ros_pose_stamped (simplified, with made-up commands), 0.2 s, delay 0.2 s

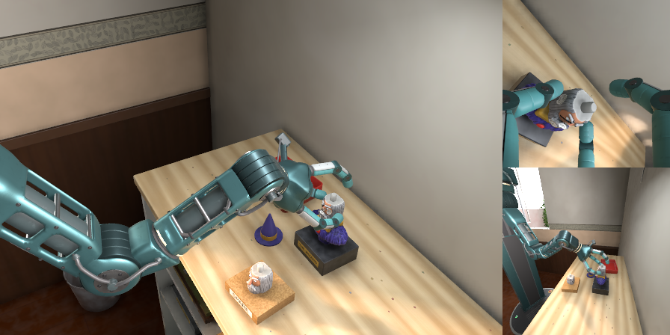R 655 169 151, 84 18 -51, 43 -79 43, 59, tips 0 -38 152, 33 19 152, -33 19 152. Camera 408 -479 752, 10 78 -62, 99 -12 1
pose: {position: {x: 0.6549, y: 0.1687, z: 0.1507}, orientation: {x: 0.812, y: 0.312, z: 0.488, w: 0.077}}
gripper: {position: 0.0595}
thumb: {thumb_x: 0.0000, thumb_y: -0.0381, thumb_z: 0.1521}
index: {index_x: 0.0331, index_y: 0.0191, index_z: 0.1519}
middle: {middle_x: -0.0327, middle_y: 0.0189, middle_z: 0.1524}

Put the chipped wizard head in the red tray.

pose: {position: {x: 0.6550, y: 0.1686, z: 0.1510}, orientation: {x: 0.812, y: 0.311, z: 0.488, w: 0.077}}
gripper: {position: 0.0413}
thumb: {thumb_x: 0.0000, thumb_y: -0.0314, thumb_z: 0.1521}
index: {index_x: 0.0269, index_y: 0.0153, index_z: 0.1520}
middle: {middle_x: -0.0249, middle_y: 0.0147, middle_z: 0.1516}
